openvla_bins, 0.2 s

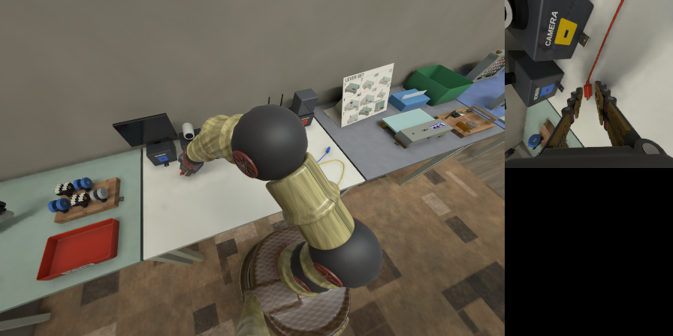R -329 7 836, -47 21 86, 71 67 22, 26. Base. Camera 746, 0 -54 -84

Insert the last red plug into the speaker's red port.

126 130 133 128 129 129 37 128 128 128
